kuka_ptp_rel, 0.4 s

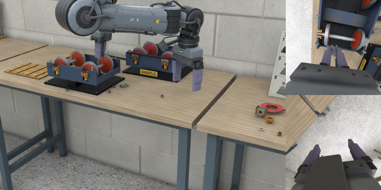R joints -50 0 -1 137 2 -87 -1, 160 -246 210, 0 0 -100, 0 -100 0, 94. L joints 55 69 -123 128 -45 -48 75, 125 333 165, -7 12 -99, 88 48 0, 19. Torso joints 698. Base. Camera -554 -1121 638, 49 78 -39, 85 -53 0

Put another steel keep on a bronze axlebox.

R: PTP_REL {A1 0.16, A2 -0.02, A3 0.04, A4 0.12, A5 0.01, A6 -0.23, A7 -0.04}
L: PTP_REL {A1 -12.39, A2 4.64, A3 -0.86, A4 1.25, A5 20.18, A6 -6.71, A7 -17.00}
L: GRIP(14.8)
SET_torso({t1 -0.9})
